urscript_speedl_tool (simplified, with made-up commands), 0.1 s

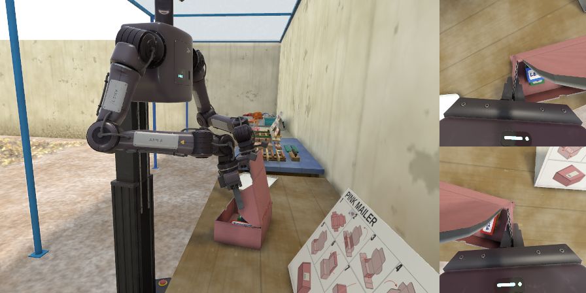R 77 364 858, 32 94 -7, 2 -8 -100, 2. L 162 364 1111, 30 94 -14, -62 8 -78, 2. Base. Camera 520, 0 19 98, 100 -2 0

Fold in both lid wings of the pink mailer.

right: speedl(in_tool([-0.003, -0.036, 0.004, -0.10, 0.04, 0.71]), a=5)
right: rq_move(255)
left: speedl(in_tool([0.002, 0.042, -0.001, 0.10, 0.04, -0.71]), a=5)
left: rq_move(255)
set_base([0.000, 0.000, 0.00])
